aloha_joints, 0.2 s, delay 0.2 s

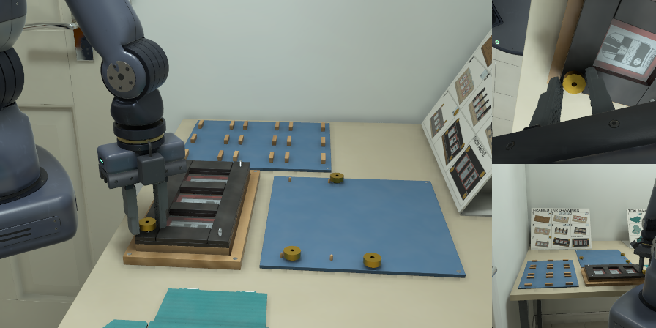R joints 49 26 125 0 29 -138, 233 -202 48, -1 1 -100, 100 -3 -1, 30. Torso joints 492. Base. Camera -37 -962 480, 46 80 -40, 86 -50 -2
[0.862, 0.458, 2.187, -0.005, 0.507, -2.401, 0.27, 0.492, 0.000, 0.000, 0.000]

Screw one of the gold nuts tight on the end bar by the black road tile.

[0.863, 0.453, 2.192, 0.000, 0.499, -2.806, 0.20, 0.492, 0.000, 0.000, 0.000]
